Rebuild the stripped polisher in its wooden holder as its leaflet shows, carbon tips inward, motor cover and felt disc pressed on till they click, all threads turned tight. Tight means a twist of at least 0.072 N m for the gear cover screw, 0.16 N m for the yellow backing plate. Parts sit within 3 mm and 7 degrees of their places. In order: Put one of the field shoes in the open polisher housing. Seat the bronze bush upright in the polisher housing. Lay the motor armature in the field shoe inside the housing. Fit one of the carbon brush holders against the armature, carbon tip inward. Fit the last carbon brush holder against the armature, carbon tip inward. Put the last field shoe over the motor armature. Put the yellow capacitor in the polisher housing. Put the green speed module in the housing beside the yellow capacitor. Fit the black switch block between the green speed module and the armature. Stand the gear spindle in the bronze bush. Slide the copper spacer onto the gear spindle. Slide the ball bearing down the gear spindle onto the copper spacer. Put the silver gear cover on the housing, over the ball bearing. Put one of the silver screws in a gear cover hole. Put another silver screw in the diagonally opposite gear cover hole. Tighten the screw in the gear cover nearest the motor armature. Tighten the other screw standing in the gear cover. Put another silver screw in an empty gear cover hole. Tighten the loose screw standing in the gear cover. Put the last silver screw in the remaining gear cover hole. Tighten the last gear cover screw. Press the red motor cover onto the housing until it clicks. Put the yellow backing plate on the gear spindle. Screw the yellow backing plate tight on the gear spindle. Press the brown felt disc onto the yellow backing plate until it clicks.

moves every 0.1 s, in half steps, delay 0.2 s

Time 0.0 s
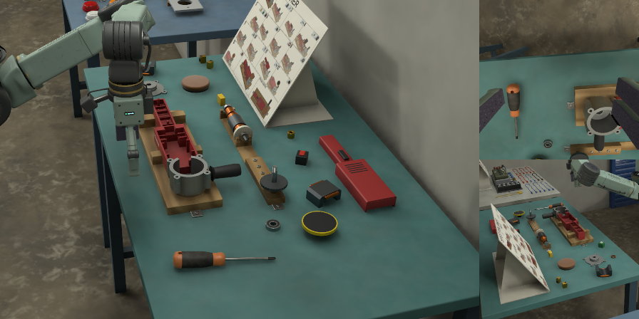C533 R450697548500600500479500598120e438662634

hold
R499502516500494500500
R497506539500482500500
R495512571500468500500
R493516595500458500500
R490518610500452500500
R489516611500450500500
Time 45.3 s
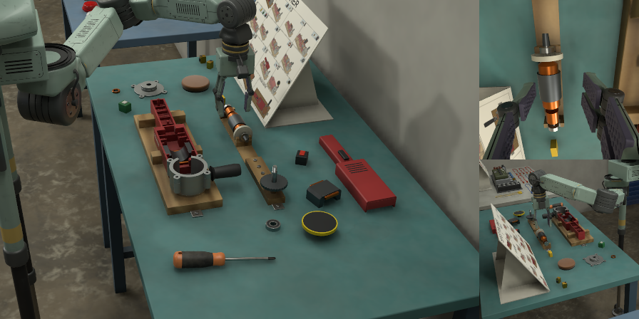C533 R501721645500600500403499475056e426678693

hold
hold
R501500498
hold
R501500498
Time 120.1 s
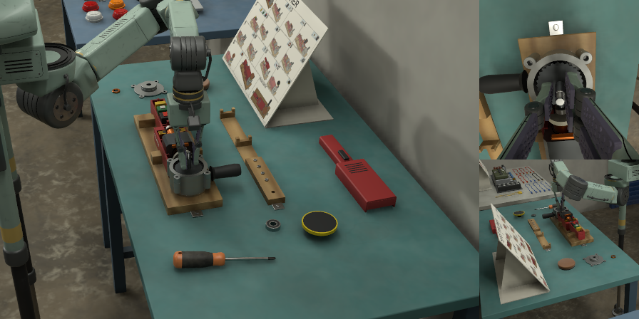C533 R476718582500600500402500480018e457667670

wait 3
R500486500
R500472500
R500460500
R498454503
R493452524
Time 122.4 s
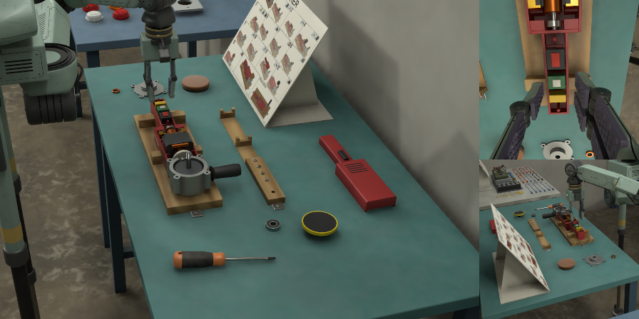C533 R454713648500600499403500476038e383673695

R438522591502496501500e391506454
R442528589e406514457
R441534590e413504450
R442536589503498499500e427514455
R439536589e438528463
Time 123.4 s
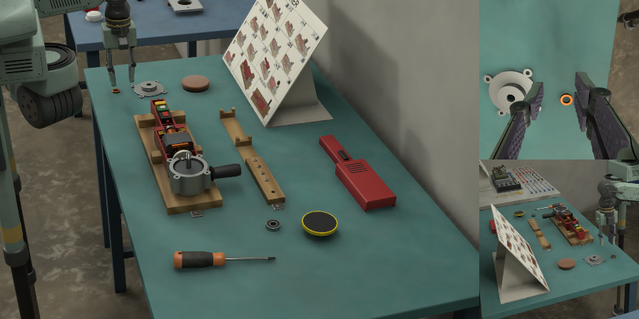C533 R424728694500600499404500472038e338686677

R487510523e505540503
hold
hold
hold
hold
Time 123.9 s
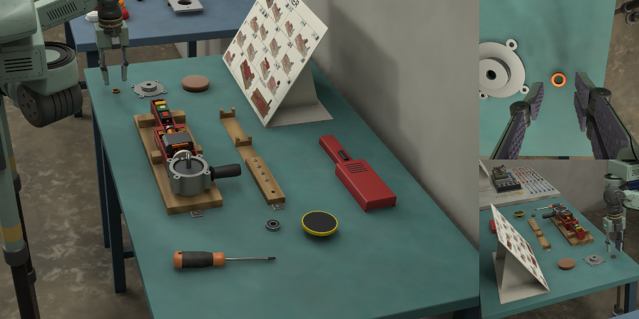C533 R419731701500600500404500471038e338702678

hold
R502516501
R502530501
R500534500e501532498
R500528500e503534499
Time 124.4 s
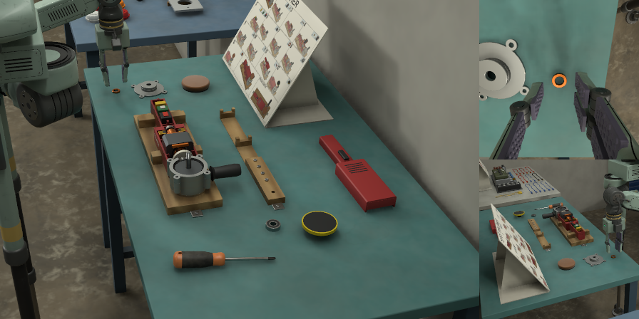C533 R419733701500600500404500471038e338703678

R500522500e503528499
R500516500
R500510500
hold
hold
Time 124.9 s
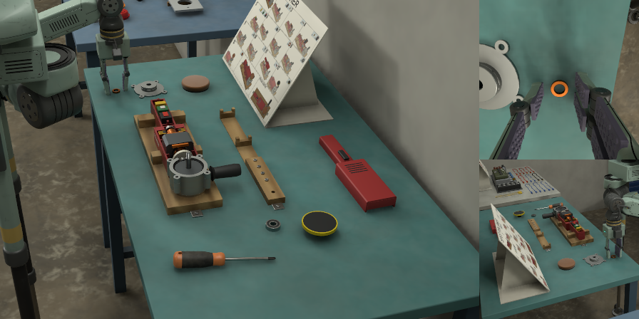C533 R419739701500600500404500471038e338710678

R500500500500500500471
hold
hold
hold
hold
hold
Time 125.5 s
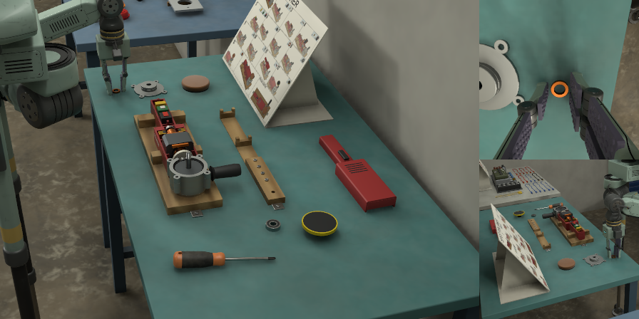C533 R419739701500600500404500471022e338710678

hold
hold
hold
hold
R500492500
R502482497
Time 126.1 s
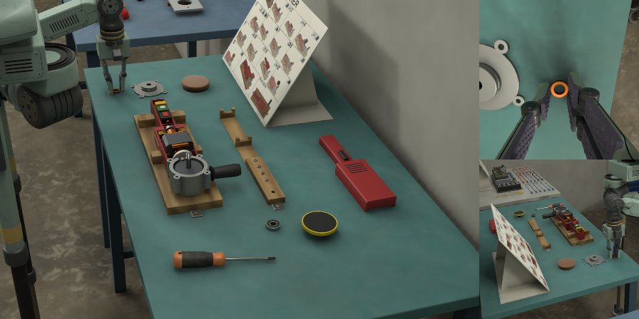C533 R419739701500600500404500471020e338710678

R510460485e499446504
R521442469e501402503
R536440444e502372497
R549452425e513366492
R558460416e525380495
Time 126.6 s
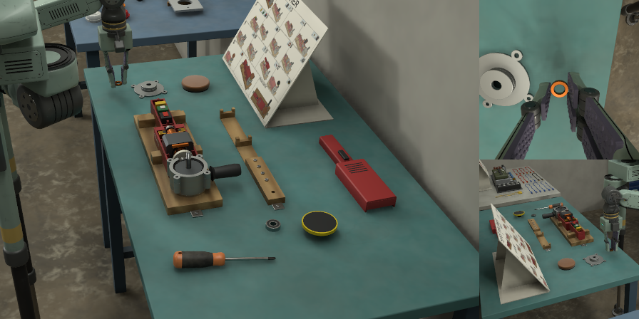C533 R422730697499600500404500471020e338699678

R559464414e539418507
R559464414
R560464413
R560466413e569468533
R561470411
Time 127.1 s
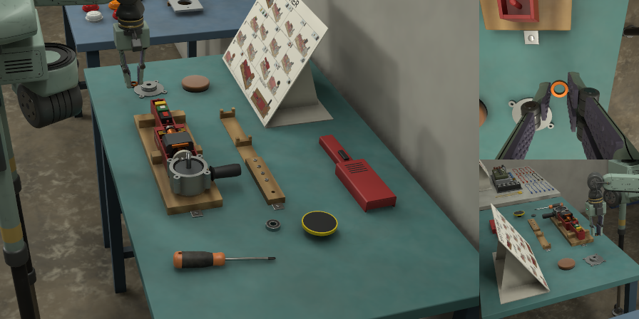C533 R436720676500600501404500471020e346672679

R562476409
R561480408e599474532
R557484406e610500541
R552486403e619506538
R546488401e623502526
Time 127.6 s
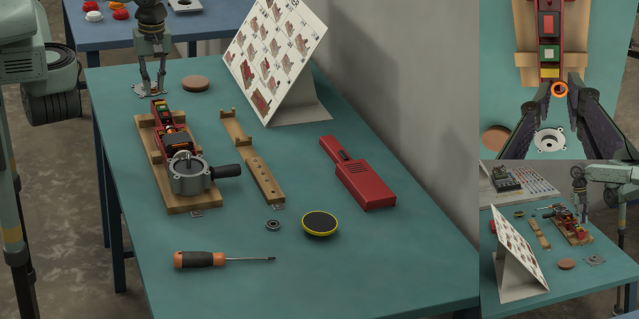C533 R452713652500600501404500471020e367662686

R540486396e619490511
R536486394e628494505
R534486394e632496496
R531488395e637502485
R532488393e639502471
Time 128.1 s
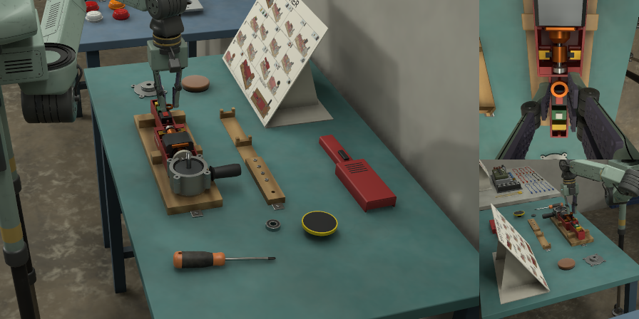C533 R462710626500600501404500471020e398661692

R534486394e635500459
R534486394e633502448
R534488394e621494437
R532492401e610502432
R528500410e591502434
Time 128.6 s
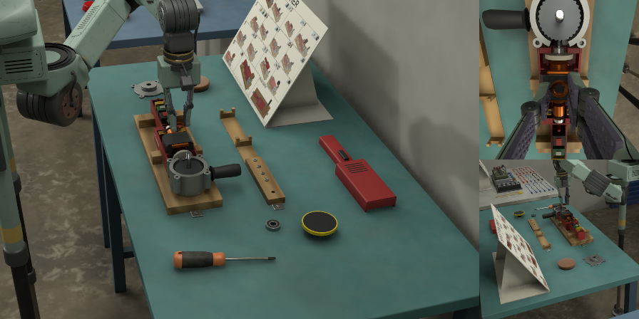C533 R471706599499600501404500471020e434660682

R521512430e572516448
R512518462e547524474
R505518486e529532493
hold
R499506502
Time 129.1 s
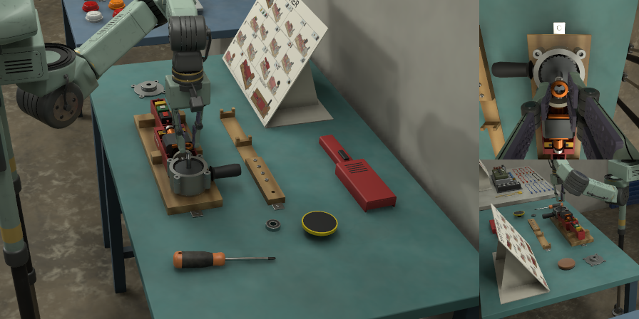C533 R476708581500600500404500471020e455662668

hold
R500500500
hold
R502502501
R500506500
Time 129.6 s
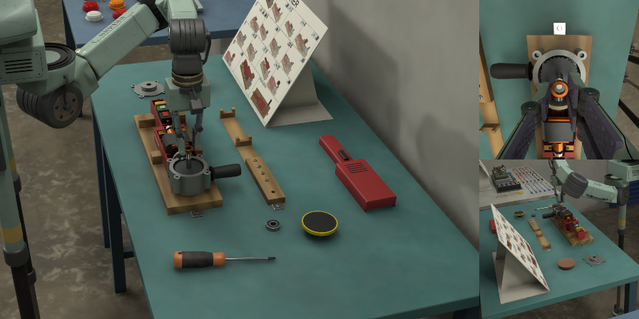C533 R476709581500600500404500471020e457665668

R500508500
R500510500
R500510500
R500510500
R500510500
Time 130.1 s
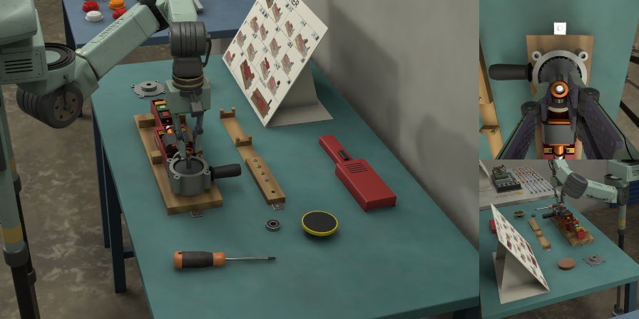C533 R476711582500600500404500471020e457665668

R500512500
R499512502
R500512500
R500510500
R500510500
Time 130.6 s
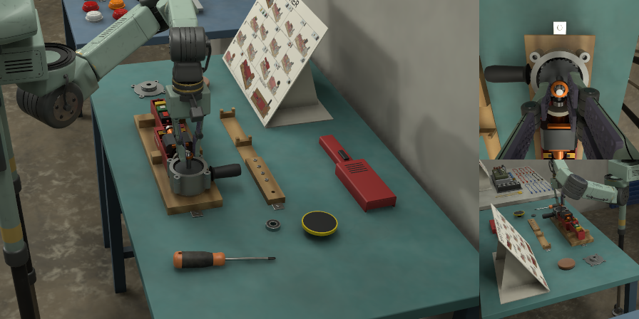C533 R476714582500600500404500471020e457666669

R500510500
R500510500
R500510500
R500512500
R500512500
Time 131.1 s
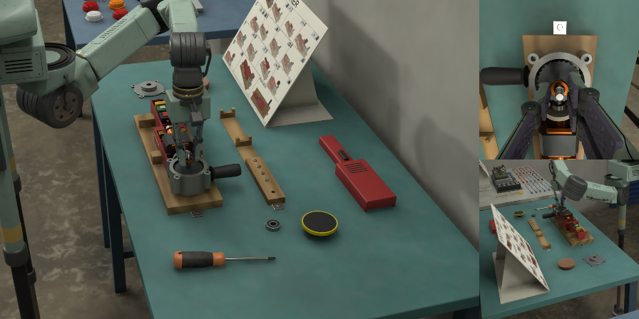C533 R476716582500600500404500471020e457668669

R500512500
R500510500
R500510500
R500510500
R500510500
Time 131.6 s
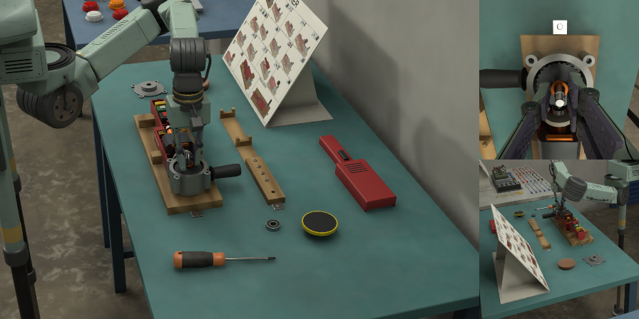C533 R476719582500600500404500471020e458669669

hold
R500500500
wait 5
R500500500500500500510
R500500500500500500506
hold
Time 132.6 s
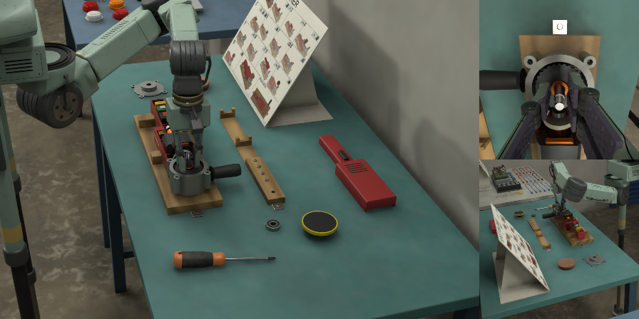C533 R476721582500600500404500471020e458669670

hold
hold
hold
R500484500
R500464500
R500448500
